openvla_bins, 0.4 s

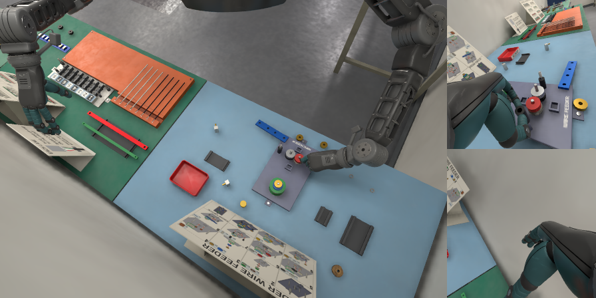R -449 -102 711, 10 40 91, -6 92 -40, 96, tips 15 -12 123, 21 106 124, 4 106 125, -13 107 122. L 321 44 933, 2 17 99, 99 -13 0, 5, tips 17 -32 107, 18 -59 109, 6 -45 63, -10 -44 56. Base. Camera 974, -10 -40 -91

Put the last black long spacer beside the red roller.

128 128 128 128 128 128 255 128 128 128 128 128 128 128 128 128 128 128 128 129 131 135 128 128 128 0 128 128 128 128 128 128 128 128 128 128 128 128 128 128 128
